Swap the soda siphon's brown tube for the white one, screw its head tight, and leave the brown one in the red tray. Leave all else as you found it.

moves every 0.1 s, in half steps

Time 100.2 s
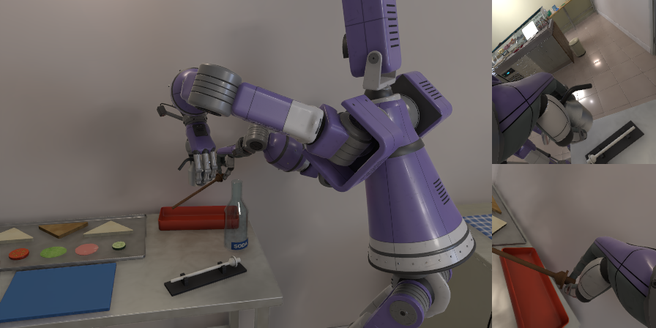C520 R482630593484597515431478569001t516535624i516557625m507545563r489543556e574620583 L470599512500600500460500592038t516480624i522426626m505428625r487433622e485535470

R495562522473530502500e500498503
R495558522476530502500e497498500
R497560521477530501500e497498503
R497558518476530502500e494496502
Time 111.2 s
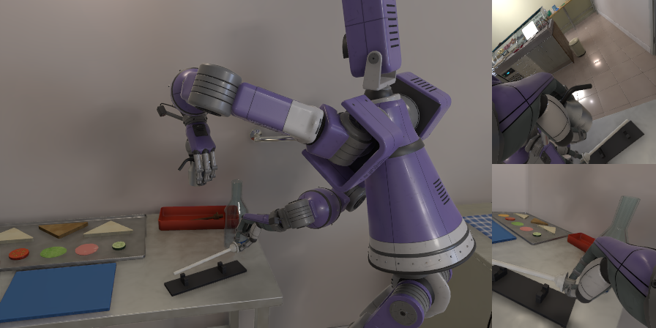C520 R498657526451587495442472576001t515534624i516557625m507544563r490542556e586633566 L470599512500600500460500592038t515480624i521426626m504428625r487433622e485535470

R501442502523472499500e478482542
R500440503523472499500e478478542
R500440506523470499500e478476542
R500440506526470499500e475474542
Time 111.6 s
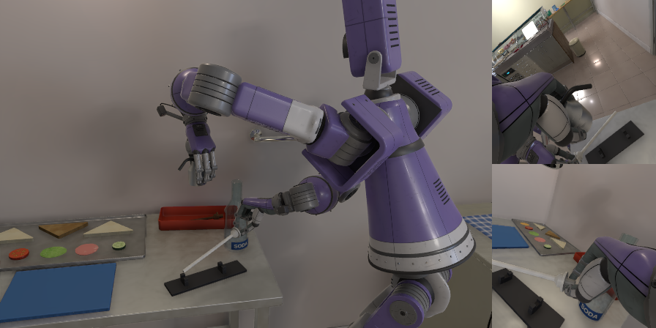C520 R498645527453588499427462557002t515534624i516557625m507545563r490543556e581628574 L470599512500600500460500592038t515480624i521426626m504428625r487433622e485534470

R499440508526472499500e473472539
R498436510526474499500e473468539
R496436511526474499500e471464537
R496436514528474500500e470460539
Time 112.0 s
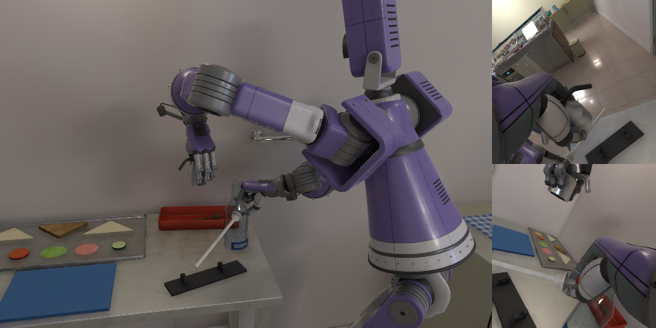C520 R498632529453588506418453533002t515534624i516557625m507545563r490543556e575622582 L470599512500600500460500592038t515480624i521426626m504428625r487433622e485535470

R496436517530474498500e470456539
R497434518530476498500e470452539
R497434518530476498500e471448537
R496434519530476498500e473444536
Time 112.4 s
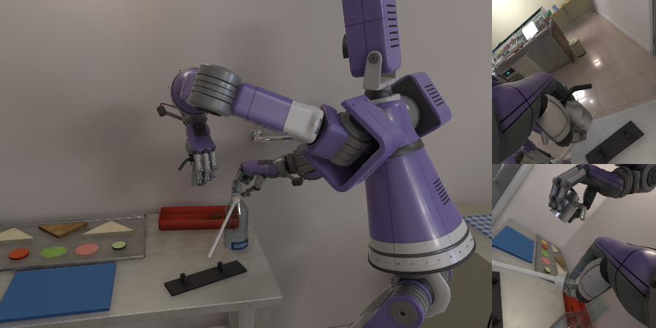C520 R497618533451586517414450507002t515534624i516557625m507545563r490543556e569612590 L470599512501600500460500592038t515480624i521426626m504428625r487433622e485535470

R494436521531478500500e474444535
R495436522531480500500e476442533
R495436522533480498500e480440532
R495432525533480498500e482434531
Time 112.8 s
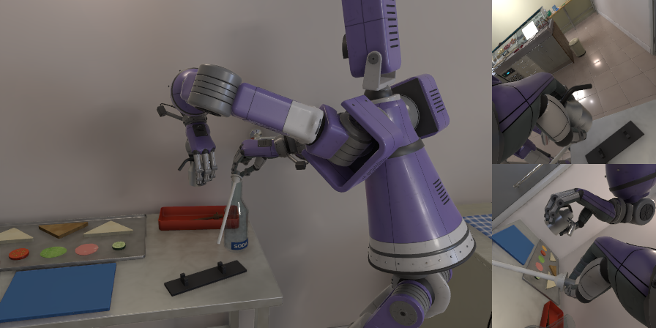C520 R496604538448581529414452482002t515534624i516557625m507545563r490543556e564599598 L470599512500600500460500592038t515480624i521426626m504428625r487433622e485535470

R495436525533482498500e486434530
R497438524533482498500e490434529
R497436524533482498500e492432528
R498440525533484498500e496434527
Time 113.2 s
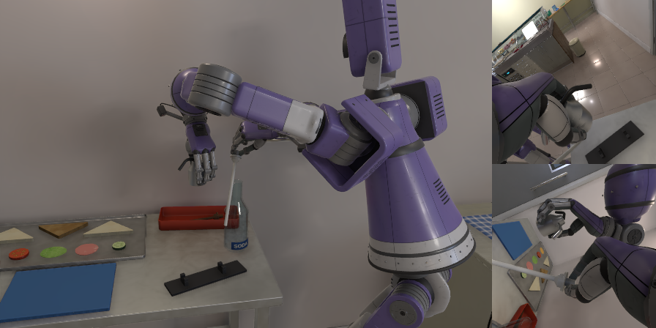C520 R495590543444573540418460459002t515534624i516557625m507545563r490543556e562585604 L470599512501600500460500592038t515480624i521426626m504428625r487433622e485535470

R498438525534484497500
R499436524534484497500
R501440523534484497500
R501442523534484497500
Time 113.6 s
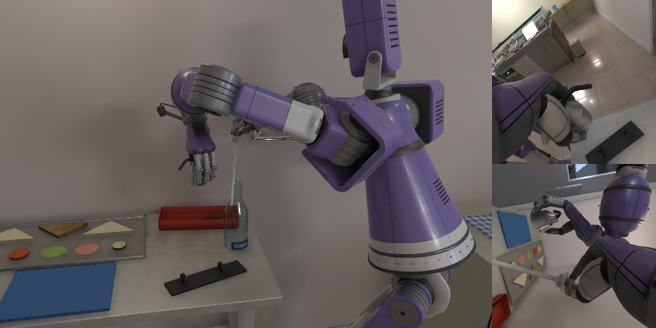C520 R495577549440562550423474442002t515534624i516557625m507545563r490543556e562571609 L470599512501600500460500592038t515480624i521426626m504428625r487433622e485535470

R502442521534484497500
R502442521533484496500
R503448519530486495500
R502456514526488496500
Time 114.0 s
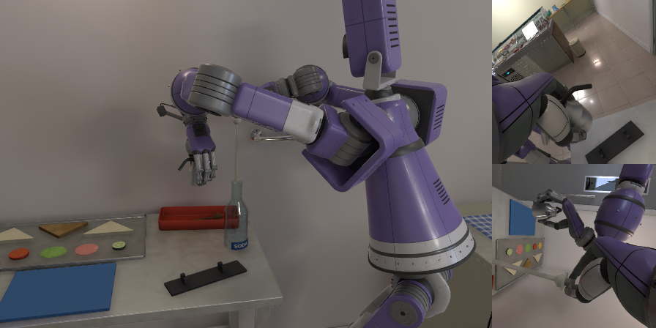C520 R495565553436551557430491429002t515534624i516557625m507545563r490543556e565559612 L470599512501600500460500592038t515480624i521426626m504428625r487433622e485535470

R502468509519492497500
R501480507512494498500
R501490504507498499500
hold
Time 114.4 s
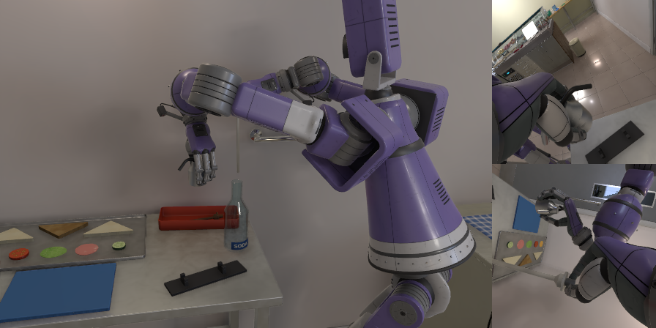C520 R495560555434546559433500425002t515534624i516557625m507545563r490543556e566554613 L470599512501600500460500592038t515480624i521426626m504428625r487433622e485535470

R500500500500500500500
hold
hold
R500506497498500501500 Lt503457482i500527492m500517493
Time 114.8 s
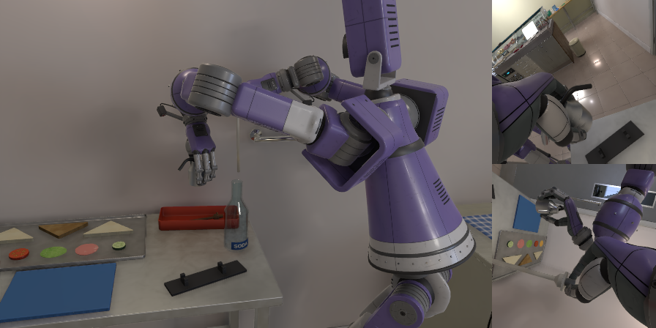C520 R495560555434546559434500425002t515534624i516557625m507545563r490543556e566554613 L470599512500600500460500592038t515480624i521426626m504428625r487433622e485535470

R499512496
R499524496497500503500e501510502
R500536497
R503554500498500501500
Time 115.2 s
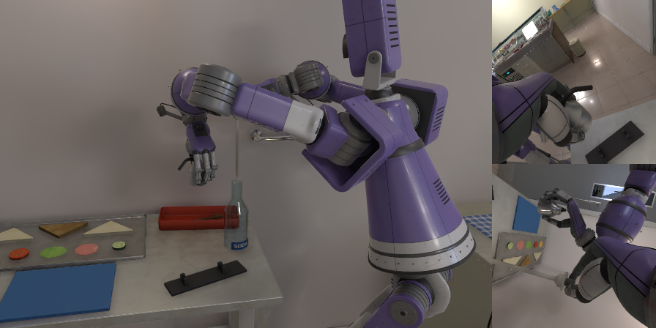C520 R495564554433546558433498425002t515534624i516557625m507545563r490543556e566557613 L470599512500600500460500592038t512480624i523426626m504427625r487433622e485535470

R503570503498500501500
R501588504
R501600502498500501500 Lt507457483
R500608500
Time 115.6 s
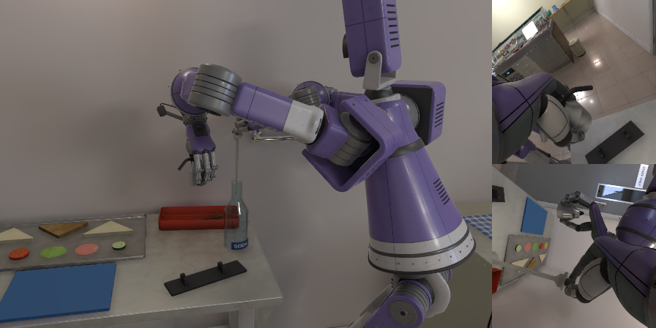C520 R495582555433546558433497425002t515534624i516557625m507545563r490543556e568569614 L470599512500600500460500592038t512480624i523426626m504427625r487433622e485535470

R501610502t504520493
R501612502e523568502
R503602500e523560499 Lt508457482
R502586499e519550497
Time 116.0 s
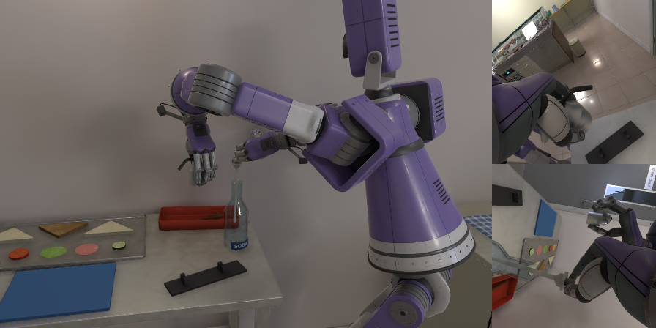C520 R496604555433546558433497426002t516534624i516557625m507545563r490543556e572584614 L470599512500600500460500592038t513480624i523426626m504428625r487433622e485534470

R500566500e516540497
R500544500e512526498
R500524500498498501500e508514501
R500510500
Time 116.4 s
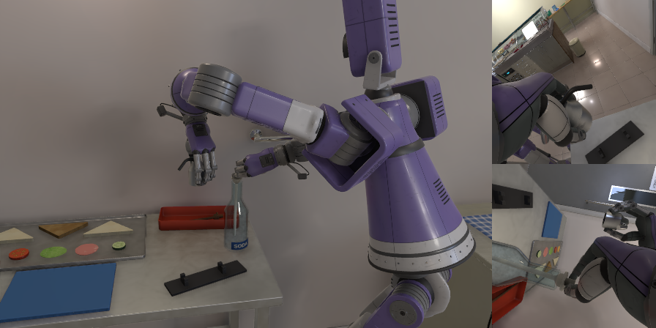C520 R496615555432546558434496425002t516534624i516557625m507545563r490543556e575590614 L470599512500600500460500592038t514480624i523426626m504428625r487433622e485535470

hold
hold
hold
Lt507457482i497527492
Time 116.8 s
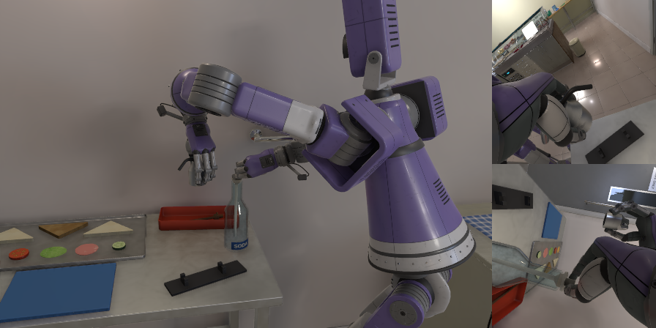C520 R496615555432546557434496425002t516534624i516556625m507545563r490543556e575590614 L470599512500600500460500592038t514480624i523426626m504428625r487433622e485535470

R500502500502502499500
R500506500
R500510500
R500510500
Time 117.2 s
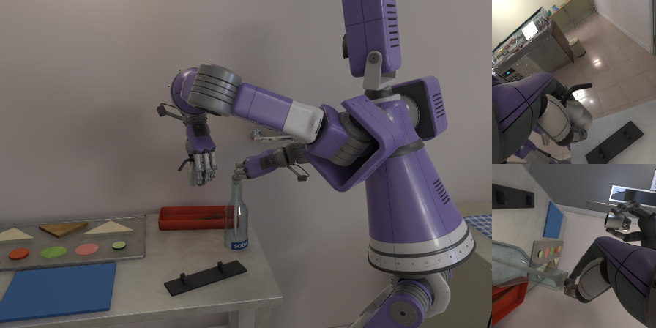C520 R496616555433546558433497425002t516534624i516556625m507545563r490543556e575591613 L470599512501600500460500592038t516480624i520425626m503428624r487433622e485535470

R500510500t502521492
R500510500
R500500500
hold
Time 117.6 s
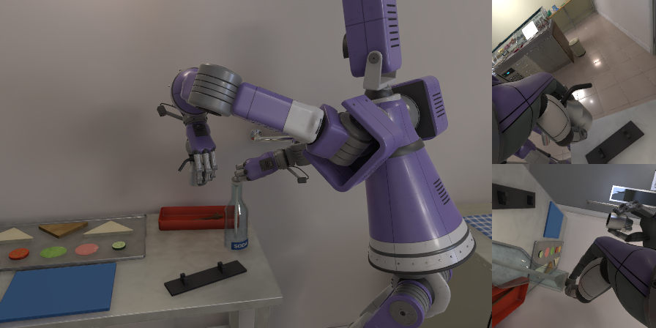C520 R496617555433546558433496426002t515534624i516557625m507545563r490543556e575592613 L470599512500600500460500592038t516480624i520425626m503428624r487433622e485535470

hold
hold
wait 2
Rt502518494i503482493 Lt503457483
Rt501507498i501492497
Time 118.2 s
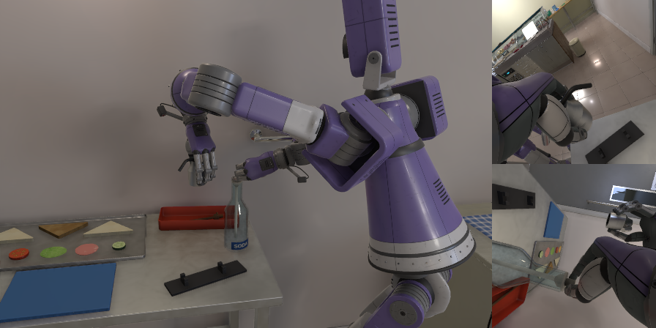C520 R496617555433546558433497425002t515534624i516557625m507545563r490543556e575591613 L470599512501600500460500592038t516480624i520425626m503428624r487433622e485535470

Rt500499500i500501500
Rt500499500
Rt500498500i500502500
Rt500498500i500502500
Rt500496500i499505500m500500501r500500501
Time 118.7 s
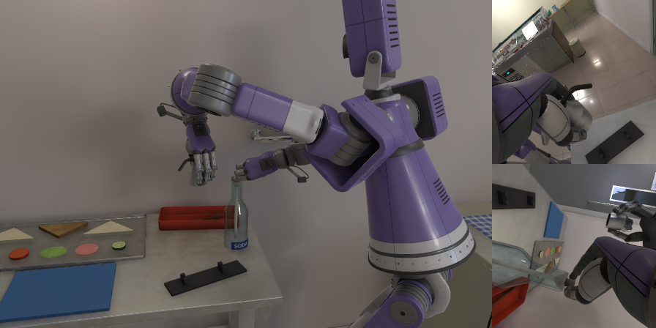C520 R496617555433546558433497425006t515531624i516559626m507545563r490543556e575591613 L470599512500600500460500592038t516480624i520425626m503428624r487433622e485535470

Rt500491500i499511500m500501504r500498505
Rt500486500i499515500m500500505r500499505
Rt500489500i500513500m499499508r500499505
Rr500499505
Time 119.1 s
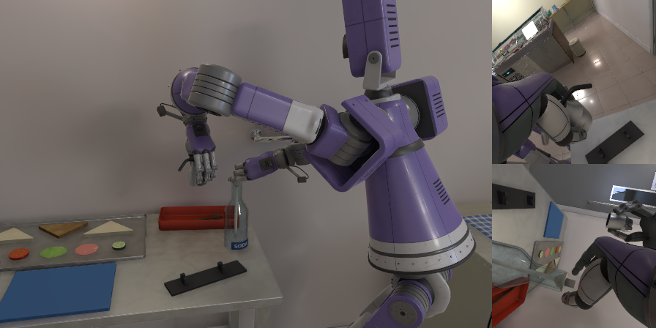C520 R496617555433546558433497426025t515519624i515574626m507545568r490542561e575591613 L470599512500600500460500592038t516480624i520425626m503428624r487433622e485535470

Rm500499505r500499505
Rm500499503r500499504
Lt503457482m501517494
Rm500500501
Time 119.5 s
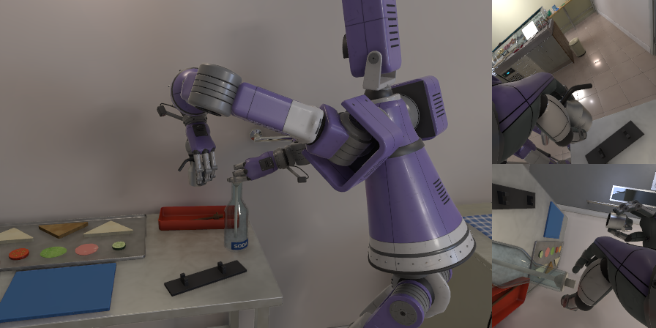C520 R496617555433546558433497426028t515517624i515577626m506543574r490540566e575591613 L470599512500600500460500592038t515480624i520425626m503428624r487433622e485535470

hold
hold
hold
hold
R505498496 L504500507500498500500
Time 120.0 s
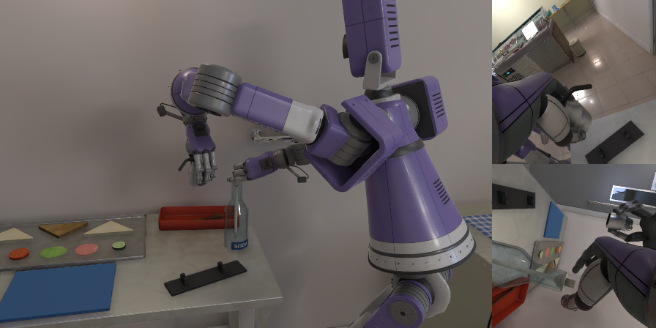C520 R496617555433546558433497425028t515517624i515577626m506544574r490540566e575591613 L470599512500600500460500592038t514480624i520425626m503428625r487433622e485535470

R511494491 L510500518500496500500
R524494479504496505500 L520498536500490500500
R539498469508494509500 L530498554500486500500
R553512460513490515500 L540500569500482500500
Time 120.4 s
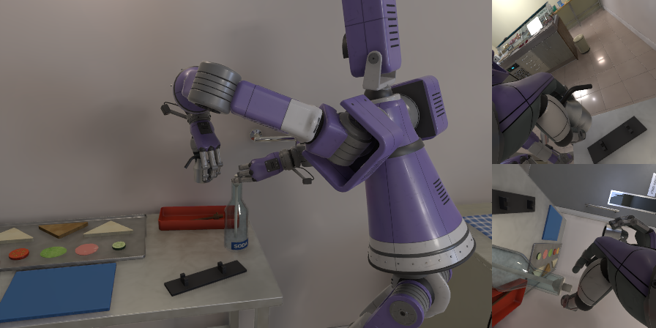C520 R500616551430542558435497424028t515517624i515577626m506544574r490540566e575594612 L474599519500600500454501589038t514480624i520425626m503428625r487433622e484534476

R559530461517488520500e514538488 L545498578500478500500
R558554469519484526500e529544494 L546498582500476500500
R550574481520484527500e543546498 L544498583501478502500
R539588493521484524500e547544500 L546500582500478500500
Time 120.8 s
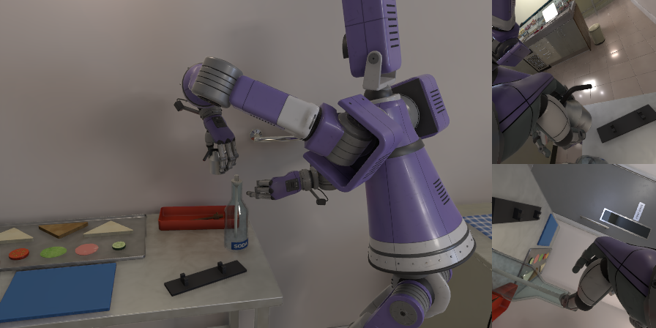C520 R511625545419522554444497417028t515517624i515577626m506544574r490540566e580603610 L483599535500600499440501580038t514480624i520425626m503428625r487433622e485533490

R531588500519484523500e541536499 L545498585502478499500
R524570503514488517500e528526500 L540502576502480499500
R517548501510492512500 L537500566503482500500
R508526501505496506500 L529498549501486502500
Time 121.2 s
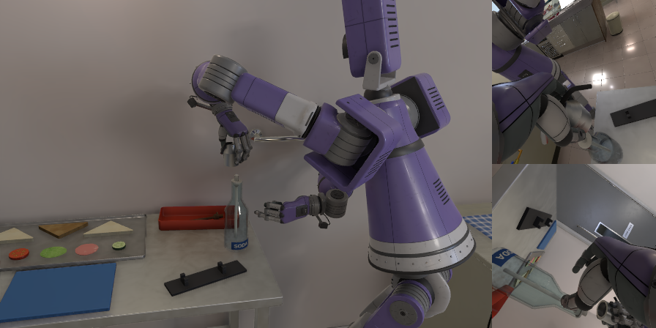C520 R517640544413505548452500413028t515517624i515577626m506544574r490540566e587609610 L492599552500600500429500570038t514480624i520425626m503428625r487433622e487534503

R503510500503498503500 L520498533500490500500
L509500516
L502500506502498499500
hold
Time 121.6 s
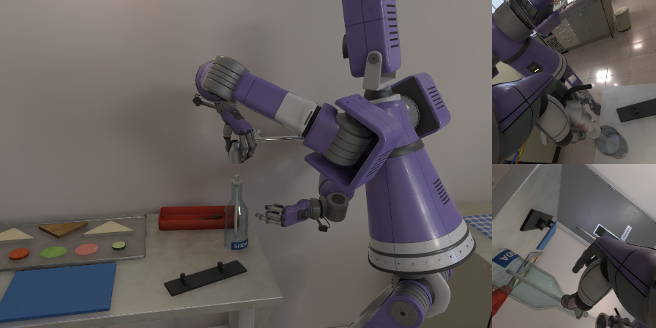C520 R517641544412503548452500412028t515517624i515577626m506544574r490540566e588609610 L495599556500600500426500567038t514480624i520425626m503428625r487433622e489535507

hold
Ri500501500
Rt500495501i500507501m499500508r500499503
Rt500485501i502517501m498509529r499500521
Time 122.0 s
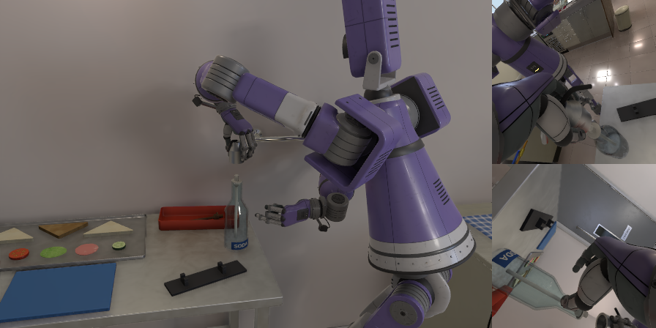C520 R517641544412503548452500412033t515514625i515581626m506543578r490539568e588609610 L495599556500600500426500567038t514480624i520425626m503428625r487433622e488535507

Rt500477500i505521500m498535547r498516545
Rt500477498i505518498m498560541r497550552
Rt500484497i504514497m499547523r498564535
Rm501528504r499551511
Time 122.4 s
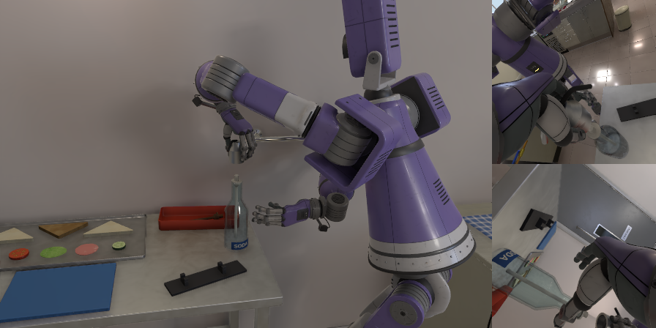C520 R517641544412503548452500412096t515489623i521604625m504597626r487591624e588609610 L495599556500600500426500567038t514480624i520425626m503428625r487433622e488535507

Rm500512499r500522499
Ri500501500r500509498
Rm500505500
hold
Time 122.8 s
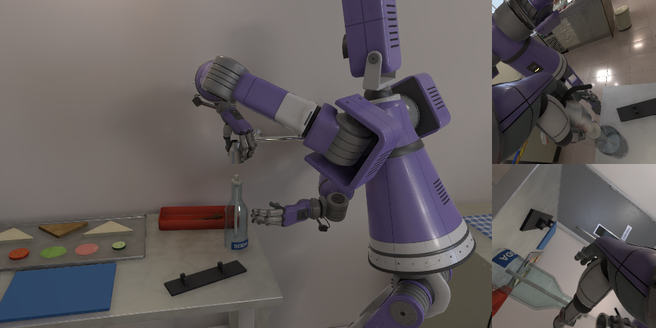C520 R517641544412503548452500412096t515488623i521606624m504606625r487607622e587609610 L495599556500600500426500567038t514480624i520425626m503428625r487433622e488535507

hold
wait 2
R490502506
R479504512
R464508520
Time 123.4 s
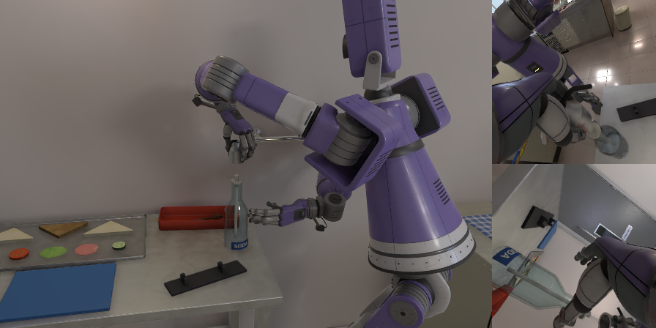C520 R514642546412503548452500412096t515487623i521606624m504606625r487607622e587609610 L495599556500600500426500567038t514480624i520425626m503428625r487433622e488535507

R454514526e485482504
R445518531e481480503
R443520532e482484500
R445520528e483490499
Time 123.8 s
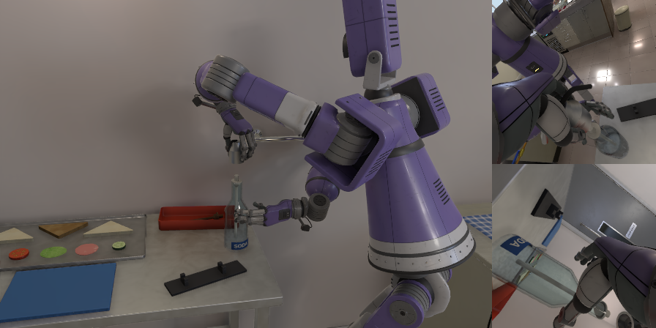C520 R503646553412503548452500412096t515487623i521606624m504606625r487607622e584606610 L495599556500600500426500567038t514480624i520425626m503428625r487433622e489535507

R451520526e485494497
R458518522
R466516518
R475510513
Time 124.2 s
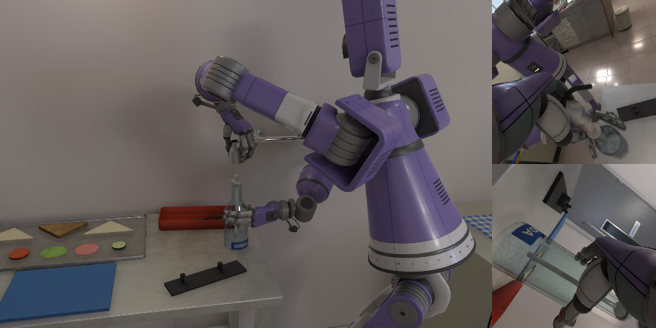C520 R494649557412503548452500412096t515487623i521606624m504606625r487607622e581605609 L495599556500600500426500567038t514480624i520425626m503428625r487433622e488535507

R484508509
R491504505
hold
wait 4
Rt500510502i500497501m500497500r500497500
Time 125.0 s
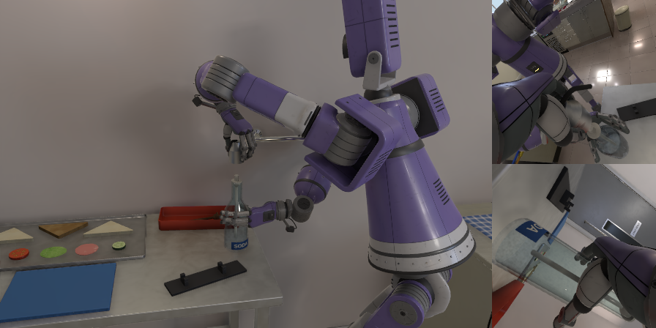C520 R493650558412504548452500412096t515488623i521606624m504606625r487607622e580605609 L495599556500600500426500567038t514480624i520425626m503428625r487433622e488535507

Rt500515502i500491501m500491500r500491500
Rt500517501i500489501m500488500r500488500
Rt500513500i500487500m500488500r500488500
Rt500507500i500489500m500488500r500488500
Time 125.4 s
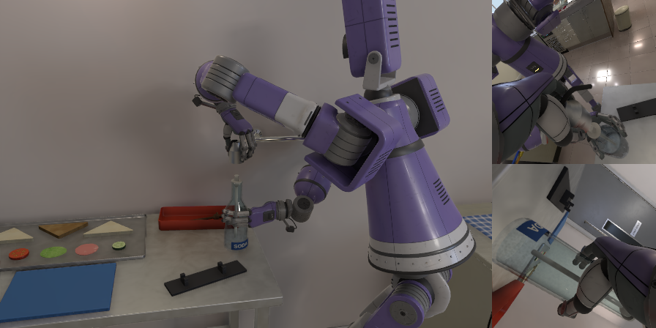C520 R493650558412504548452500412072t515505624i521592625m504593625r487593622e580605609 L495599556500600500426500567038t514480624i520425626m503428625r487433622e488535507

Rt500497500i500488500m500488500r500488500
Ri500501500m500488500r500488500
R500506500t500515500i500497501m500499500r500497500
R500512500t502537496i500490500m500499499
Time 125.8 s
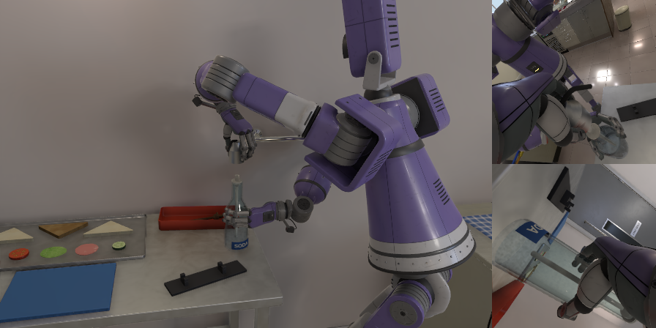C520 R493650558412503548452500412068t514504624i521589626m504587626r487582622e580605608 L495599556500600500426500567038t514480624i520425626m503428625r487433622e488535507

R500514500t504552488i499476498m500494498
R502518499t506549487i499472497m501487498r500496499
R503522497500498497500i500471497m501485498r501491499
R503524497t508545488
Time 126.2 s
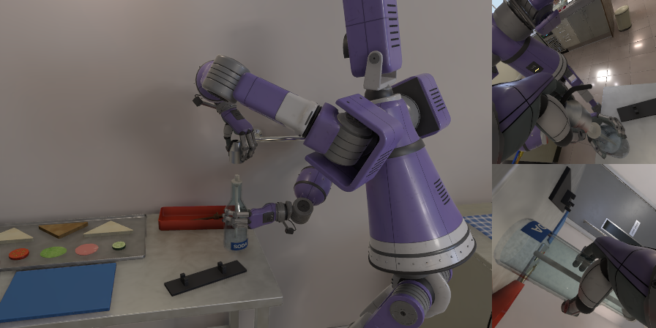C520 R492651558412503547453499412064t511509624i519589625m503589625r487584621e581606608 L495599556500600500426500567038t514480624i520425626m503428625r487433622e488535507

R503526497t507547487i501473498r501493500
R503528497t508547487r501494500
R504528499
R504528499
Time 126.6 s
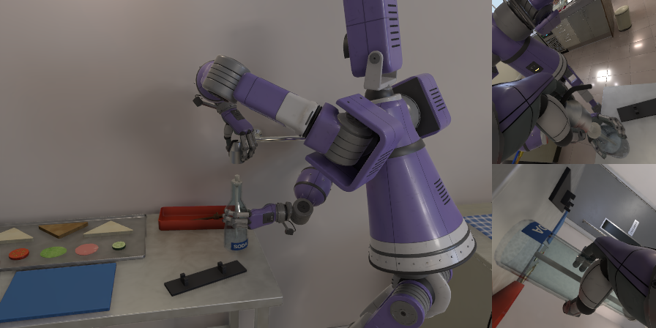C520 R492651558412502547453497412064t508509623i519588625m502589625r486584622e581607608 L495599556500600500426500567038t514480624i520425626m503428625r487433622e488535507

hold
R503528497
hold
R504530499
hold
R504528499
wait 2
L497510500503500503500e500496497
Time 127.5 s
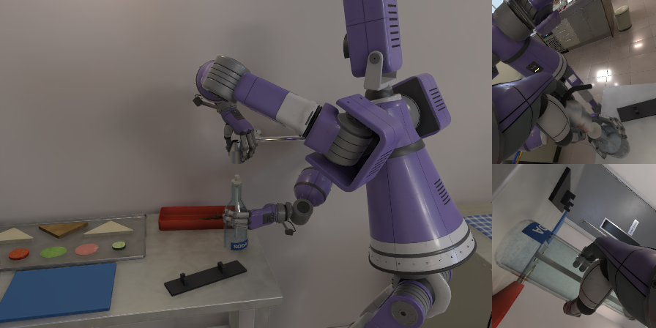C520 R492652558412502547453497412064t508509623i518588625m502589625r486584622e581607607 L495599556500600500426500567038t514480624i520425626m503428625r487433622e488535507

L500522497505500506500e499494493
L504542492512500514500e495494478
L507556489520500520500e490494467
L508550491523500525500
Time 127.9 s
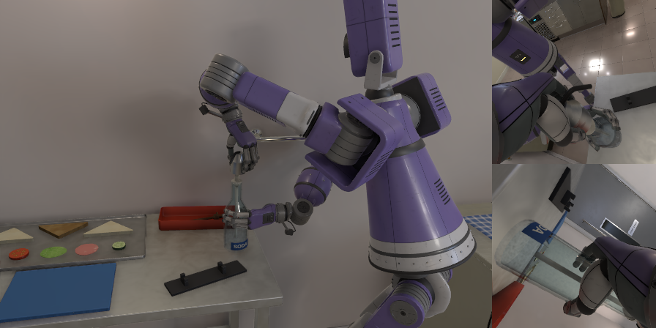C520 R492652558412502547453497412064t508509623i518588625m502588625r486584622e581607607 L496609555488599510427484566038t514480624i520425626m503428625r487433622e487534502

R504530499 L508540491522500523500
L505528493516500516500
L500522497506500508500
L497516500
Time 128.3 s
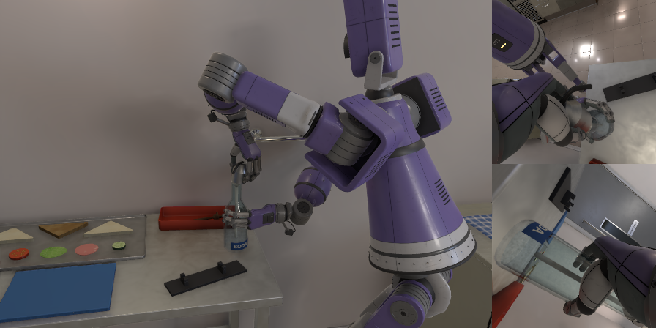C520 R492652558412502547453497412064t507509623i518588625m502588625r486584622e581607607 L497615554478596520429470564038t514480624i520425626m503428625r487433622e487532497

L496512501
L494506502
L492502506
L491500508
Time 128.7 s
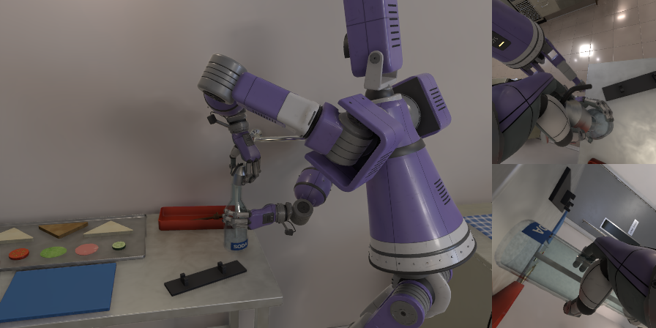C520 R492652558412502547453497412064t508509623i518588625m502589625r486584622e581607607 L496616555478596520429471564038t514480624i520425626m503428625r487433622e486533498

L490500506499500498500
L490500506492500491500
L491500508486500483500
L489502509483500480500
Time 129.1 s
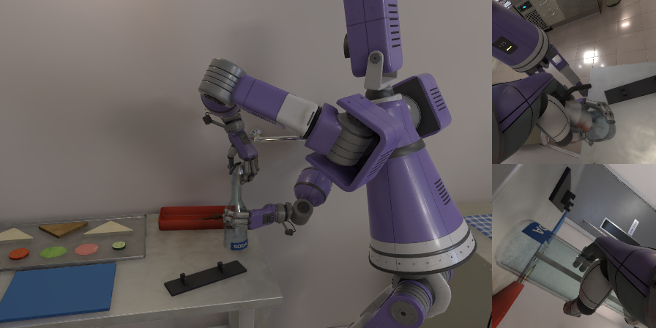C520 R492652558412502547453497412064t508509623i518588625m502588625r486584622e581607607 L496616555485598513427481566038t514480624i521425626m503428625r487433622e486536501

L489504509482500479500
L491504508482500479500
L491506508483500480500
L494506505490500488500
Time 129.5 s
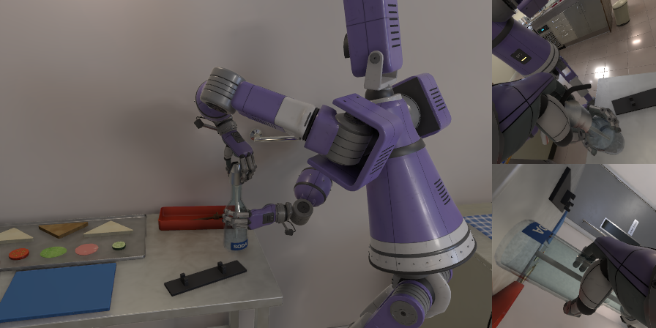C520 R492652558412502547453497412064t508509623i518588625m502589625r486584622e581607607 L495617556500600500426499567038t514480624i521425626m503428625r487433622e487542508

L496506501
L499504498
L500504500
L498504501
